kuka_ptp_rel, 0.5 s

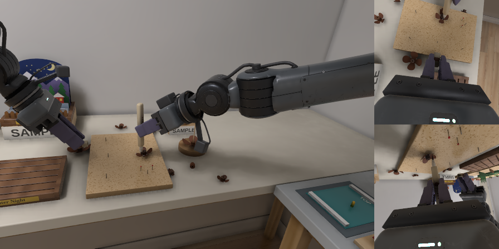R joints -2 6 -52 81 4 -22 4, 381 125 95, 56 58 -59, -72 70 0, 15. L joints 39 52 -83 71 -40 21 -169, 394 280 70, 0 -62 -79, -100 0 0, 16. Torso joints 639. Base. Camera -144 221 354, 85 -33 -41, -32 -94 10

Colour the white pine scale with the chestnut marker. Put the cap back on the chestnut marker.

R: PTP_REL {A1 -0.40, A2 0.40, A3 -0.01, A4 2.67, A5 0.15, A6 -2.09, A7 -0.21}
R: GRIP(0.1)
L: GRIP(0.0)
